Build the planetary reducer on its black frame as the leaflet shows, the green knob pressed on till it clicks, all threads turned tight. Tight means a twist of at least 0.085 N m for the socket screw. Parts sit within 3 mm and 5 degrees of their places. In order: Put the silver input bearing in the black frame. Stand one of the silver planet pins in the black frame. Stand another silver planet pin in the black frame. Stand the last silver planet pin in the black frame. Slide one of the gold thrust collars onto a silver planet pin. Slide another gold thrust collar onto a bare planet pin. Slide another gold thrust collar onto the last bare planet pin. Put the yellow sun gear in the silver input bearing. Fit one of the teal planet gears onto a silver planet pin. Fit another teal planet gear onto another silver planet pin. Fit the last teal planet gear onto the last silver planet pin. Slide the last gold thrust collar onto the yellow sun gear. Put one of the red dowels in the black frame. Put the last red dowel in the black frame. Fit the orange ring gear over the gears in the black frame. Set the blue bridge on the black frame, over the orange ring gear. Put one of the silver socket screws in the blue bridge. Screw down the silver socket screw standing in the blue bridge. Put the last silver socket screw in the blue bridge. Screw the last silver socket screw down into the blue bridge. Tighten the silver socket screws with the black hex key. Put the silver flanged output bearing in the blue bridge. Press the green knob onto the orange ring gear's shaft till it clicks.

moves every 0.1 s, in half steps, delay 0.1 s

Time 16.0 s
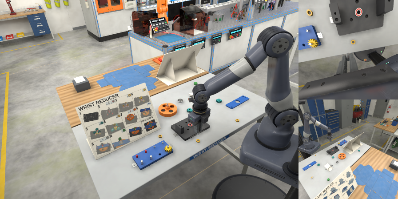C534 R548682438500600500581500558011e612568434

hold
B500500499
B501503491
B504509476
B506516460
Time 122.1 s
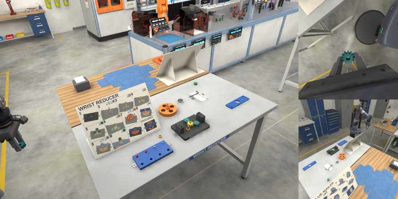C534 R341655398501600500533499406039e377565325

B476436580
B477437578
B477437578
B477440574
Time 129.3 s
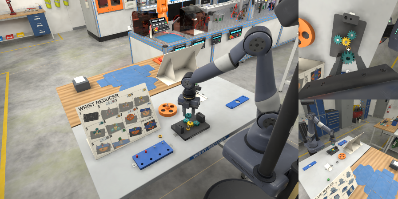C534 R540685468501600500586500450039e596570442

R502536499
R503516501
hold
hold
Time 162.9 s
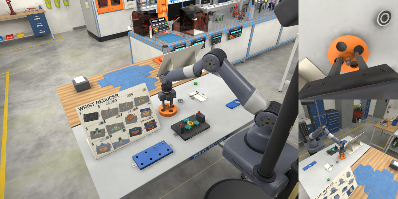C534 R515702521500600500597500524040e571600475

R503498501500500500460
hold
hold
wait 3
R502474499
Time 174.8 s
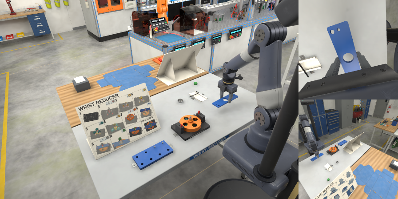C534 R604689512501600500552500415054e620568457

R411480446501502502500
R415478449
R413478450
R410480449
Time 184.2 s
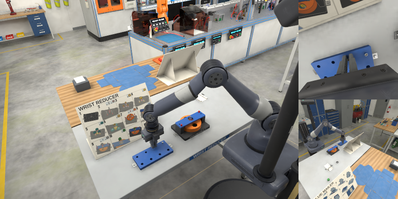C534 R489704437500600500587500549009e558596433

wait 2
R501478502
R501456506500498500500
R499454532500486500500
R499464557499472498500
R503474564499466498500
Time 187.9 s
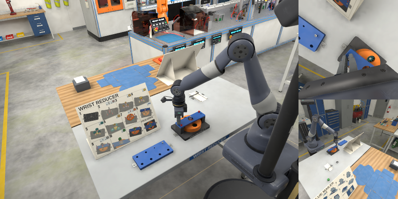C534 R526690466500600500509500600009e585575444

hold
hold
R504500503500542500500
R504500503500584500500
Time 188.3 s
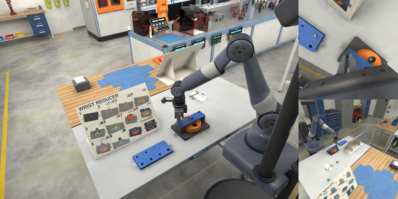C534 R526691466500600500522500598009e585575444

R505500504500598500500
R506500503500600500500
R506500503500600500500
R505500502500600500500
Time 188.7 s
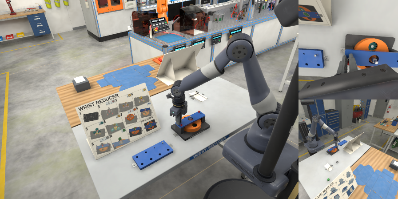C534 R527691467500600500577500564008e585575444

R507500501503602501500
R507500501503600501500
R506500499500600500500
R506500499500594500500
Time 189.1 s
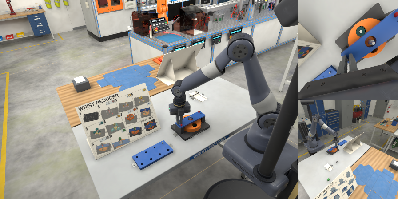C534 R528691467500600500600500492009e586575444

R504500498500558500500
R502500499500514500510
R500500500500460500505
R498500501498418501500
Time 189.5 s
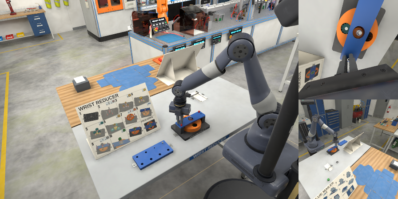C534 R528691467501600500593499464014e586575444

R496500502498400501500
R496500502500396500500
R497500499500396500500
R496500497500396500500
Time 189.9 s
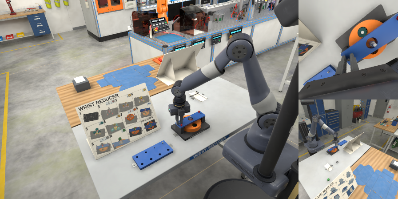C534 R527691467500600500593500536014e585575444

R496500497500396500500
R498500496499400498500
R500500496499400498500
R502498495500404500500
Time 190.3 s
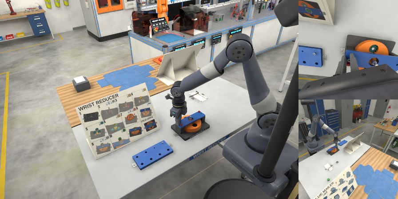C534 R526691466500600500541500591014e584576444

R503498496500440500500
R502498499500486500486
R502500504500540500500
R503500505500584500500
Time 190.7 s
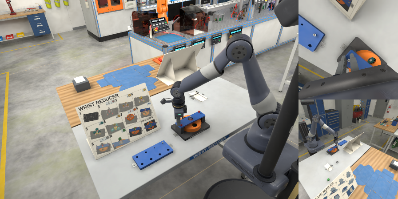C534 R526691466500600500511500599010e584576444

R506500506501602502500
R507500505501606502500
R506500503501604502500
R508500502500604500500
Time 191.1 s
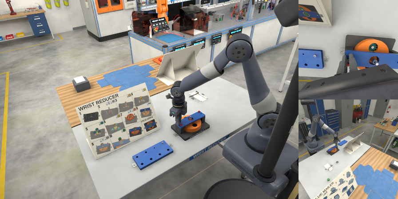C534 R526691467500600500577500564009e585576444

R507500501500604500500
R509500500501606502500
R508500498501606502500
R508500498501598502500
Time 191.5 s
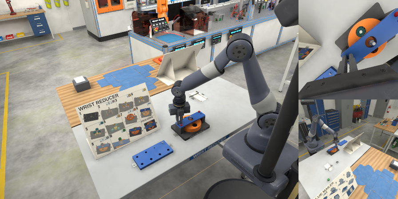C534 R528691467500600500599500490009e586575444

R505500497500560500500
R502500499500512500510
R500498500500460500505
R498498501500416500500
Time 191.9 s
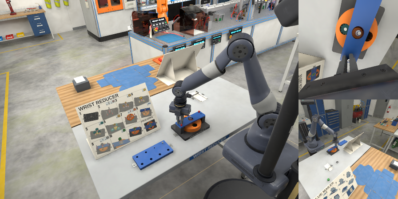C534 R528691467500600500592500460019e586575444

R496498500498398501500
R496500500497394499500
R496498500499394498500
R496498497500396500500
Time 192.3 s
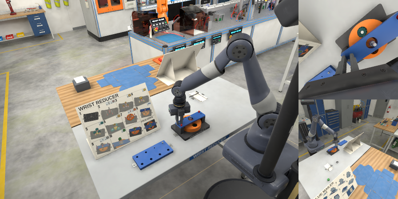C534 R527691467500600500594500534014e585576445

R497498495500394500500
R497500495500396500500
R500500496500396500500
R502498495500404500500
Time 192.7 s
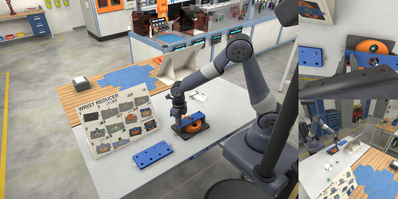C534 R526691466500600500541500591014e585576444

R501498497500440500500
R502498499500486500486
R504500503500542500500
R505500504500584500500
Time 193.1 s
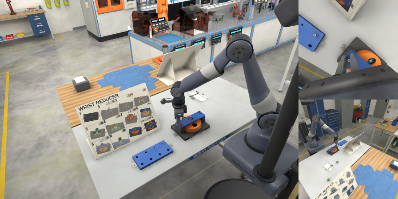C534 R526691466500600500511500599010e585576444

R506500506500602500500
R507500505500604500500
R506500503501606502500
R508500502501604502500
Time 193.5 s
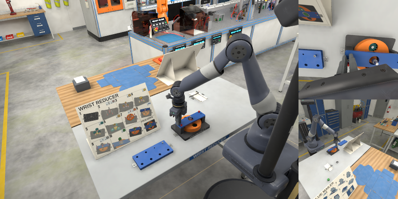C534 R526691467500600500577500564009e585576444

R507500501501604502500
R509500500500604500500
R508500498500604500500
R508498498501598502500
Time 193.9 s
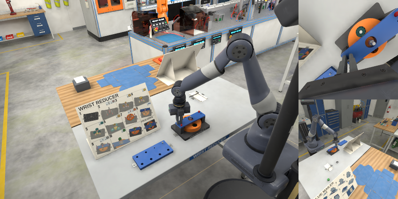C534 R528691467501600500600499490009e586575444

R505498497501560502500
R504498498500522500500
hold
hold
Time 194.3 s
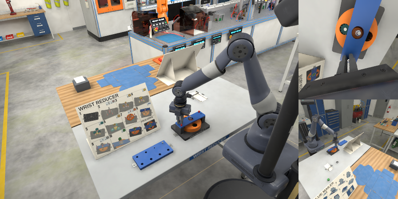C534 R528691467500600500589500454009e586575444

R500498500498454501510
R496498500498410501505
R496498500500394500500
R496500500500396500500
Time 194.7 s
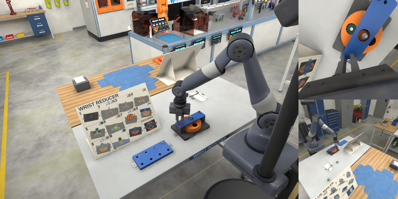C534 R528691467500600500600500506014e586575444

R495500498500396500500
R496498497499396498500
R498498496499396498500
R498500496500394500500
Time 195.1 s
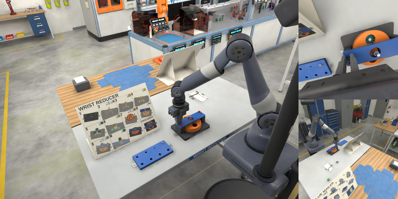C534 R526691467500600500573500569014e585576444

R499500494500396500500
R502498495499404498500
R503498496500440500500
R502498499498488501486
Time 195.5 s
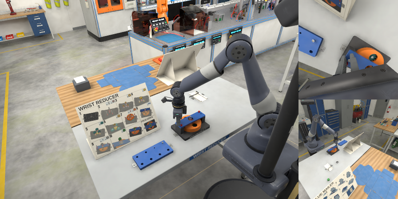C534 R526691466500600500509500600014e584576444

R502498504500540500500
R504500507500584500500
R506500506501602502500
R507500505501604502500
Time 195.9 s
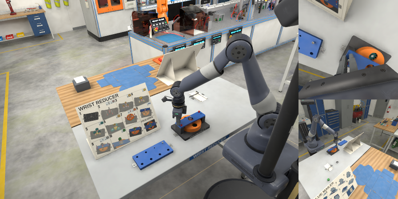C534 R526691466500600500546500589009e585576444

R506500503500604500500
R508500502500606500500
R508500502501606502500
R509500500501604502500
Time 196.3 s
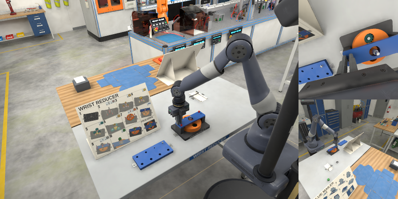C534 R527691467500600500596500529009e585575445

R508500498500604500500
R508500498500596500500
R505500497500560500500
R502500499500514500510
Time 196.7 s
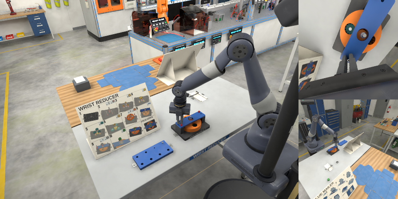C534 R528691467500600500591500458009e586575444

R500500500500460500505
R497500499500416500500
R496498500500398500500
R496498500500394500500
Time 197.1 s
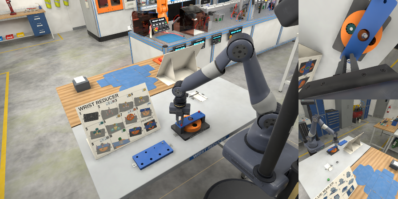C534 R528692467500600500600500496014e585575444

R496498500499396498500
R496498497499394498500
R498498496498394501500
R498498496498398501500
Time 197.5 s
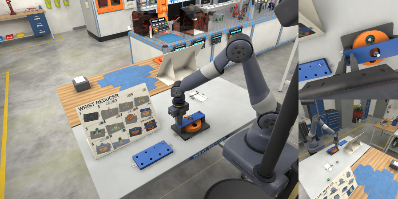C534 R526691467500600500573500569014e585576444

R499500494500396500500
R499500494500404500500
R501498497500442500500
R503498501500488500486
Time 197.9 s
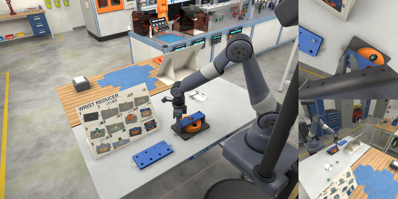C534 R526691466500600500509500600014e584576444

R504498503500540500500
R505500504500584500500
R506500506500600500500
R507500505500604500500
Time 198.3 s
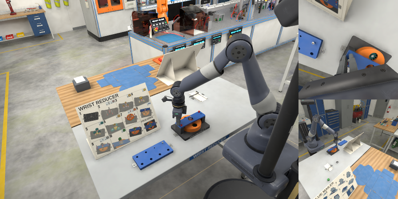C534 R526691466500600500546500589009e585576444

R508498502501606502500
R508498502501606502500
R509498500500604500500
R509498500500604500500
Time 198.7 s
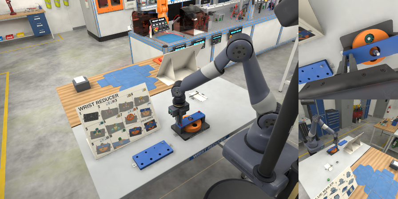C534 R527691467500600500596500529009e585575444

R508498498500602500500
R508498498500598500500
R505498497500560500500
R502498499500514500510
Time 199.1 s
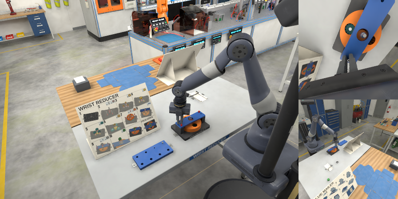C534 R528691467500600500591500458009e586575444

R499498498500460500505
R497498499500416500500
R496500502500396500500
R496500500498394501500
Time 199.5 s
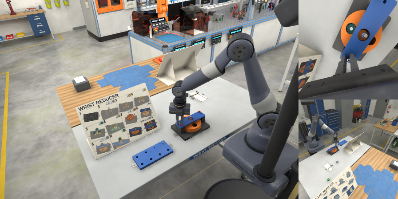C534 R528691467500600500600500495014e585575444

R495498498497396499500
R496498497499396498500
R498500496500394500500
R500500496500394500500
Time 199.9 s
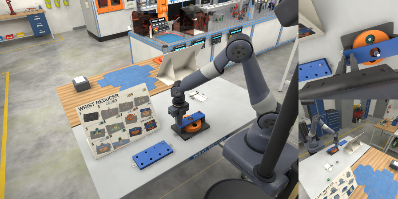C534 R526691467500600500566500575014e585576444

R499498494500394500500
R500498496500404500500
R501498497500440500500
hold
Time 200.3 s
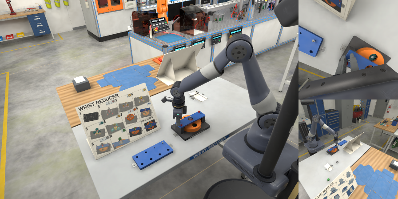C534 R526691466500600500509500600014e584576444

hold
hold
R504500503500544500486
R506500506500588500500
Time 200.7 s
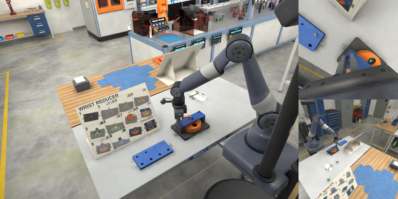C534 R526691466500600500509500600014e584576444

R506498506501604502500
R506498506501606502500
R506498503500604500500
R508498502500606500500
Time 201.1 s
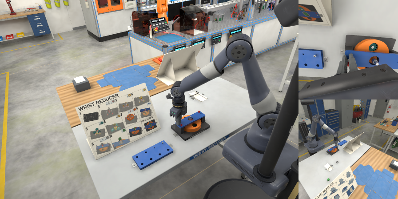C534 R526691467500600500577500564009e585576444

R508498502501604502500
R509498500501606502500
R509498500501606502500
R508498498500596500500
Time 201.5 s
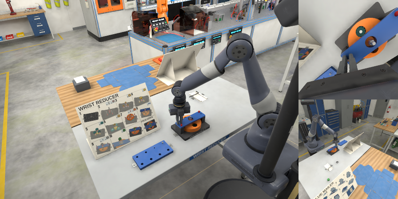C534 R528691467500600500598500479009e586575444

R505498497500558500500
R502498499500514500510
R500498500500460500505
R498498501500416500500
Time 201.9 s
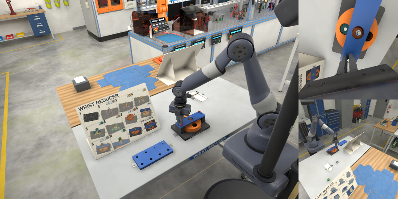C534 R528691467500600500592500460014e586575444

R496498500500398500500
R496498500499394498500
R497498499499396498500
R496500497498398501500
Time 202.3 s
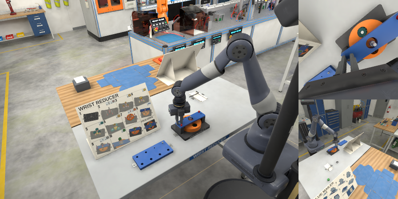C534 R527691467501600500594499535014e585575444

R495500496498396501500
R498498496500396500500
R500498496500394500500
R502500495499402498500
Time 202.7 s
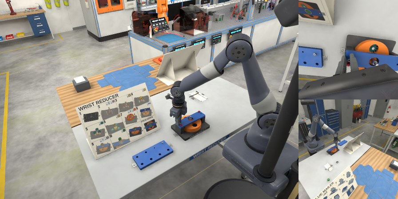C534 R526691466500600500541500591014e585576444

R503500496499440498500
R502498499500486500486
R502498504501542502500
R503498505501584502500
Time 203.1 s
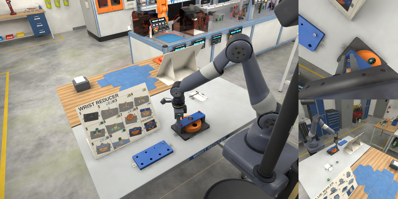C534 R526691466500600500511500599009e584576444

R506498506500602500500
R507498505500604500500
R506498503501604502500
R508498502501604502500
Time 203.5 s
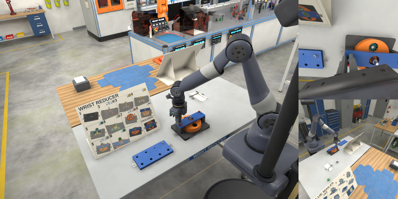C534 R526691467500600500577500564009e585576444

R507498501500604500500
R509498500500606500500
R508498498501606502500
R508498498501598502500
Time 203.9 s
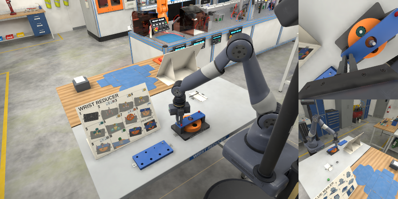C534 R528691467500600500599500490009e586575444

R505498497500560500500
R502498499500514500510
R500498500500460500505
R498498501500416500500
